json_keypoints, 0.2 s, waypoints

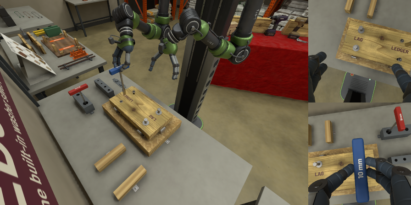R 525 -113 1137, 45 -2 -89, -4 -100 0, 17, tips 0 -17 145, 12 18 146, -12 18 146. L 402 63 1136, 39 14 -91, 19 -98 -7, 120, tips 0 69 145, 12 -68 147, -12 -68 147. Base. Camera 834 429 1525, -49 -47 -73, -71 71 2
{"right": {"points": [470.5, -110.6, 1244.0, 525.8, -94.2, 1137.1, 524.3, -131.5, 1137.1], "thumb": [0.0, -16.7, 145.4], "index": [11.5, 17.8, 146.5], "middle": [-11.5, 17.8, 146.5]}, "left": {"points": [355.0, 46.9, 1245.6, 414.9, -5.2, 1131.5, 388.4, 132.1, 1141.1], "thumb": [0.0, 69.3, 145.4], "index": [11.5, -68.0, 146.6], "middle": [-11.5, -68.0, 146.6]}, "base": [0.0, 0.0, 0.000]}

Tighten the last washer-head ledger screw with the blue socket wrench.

{"right": {"points": [414.9, -104.4, 1249.6, 470.6, -101.3, 1142.7, 467.0, -123.5, 1142.6], "thumb": [0.0, -6.7, 141.9], "index": [11.5, 10.3, 144.0], "middle": [-11.5, 10.3, 144.0]}, "left": {"points": [353.4, 46.8, 1246.3, 413.4, -5.2, 1132.3, 387.0, 131.9, 1141.8], "thumb": [0.0, 69.1, 146.1], "index": [11.5, -67.7, 146.8], "middle": [-11.5, -67.6, 146.8]}}
